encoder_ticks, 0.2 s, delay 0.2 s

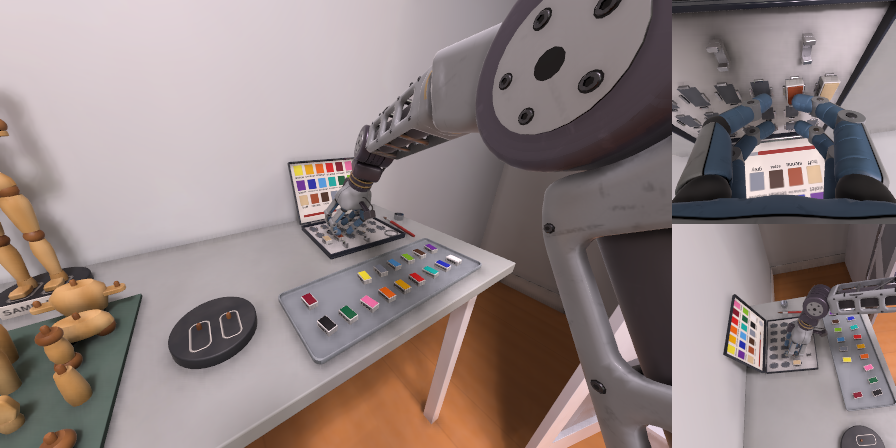R joints -29 28 79 16 51 -114, 867 391 37, 23 37 -90, -73 67 9, 21, tips 18 -20 147, 18 17 143, -18 20 147, -18 -20 147. Torso joints 26. Base. Head 18 24. Camera 299 219 304, 87 29 -40, 31 -95 0
1714,2368,2943,2229,2632,746,21,18,-20,147,18,17,143,-18,20,147,-18,-20,147,26,0,0,2048,2255,2317

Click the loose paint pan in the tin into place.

1711,2369,2952,2219,2620,747,31,18,-20,147,18,26,151,-18,20,147,-18,-20,147,26,0,0,2048,2255,2317
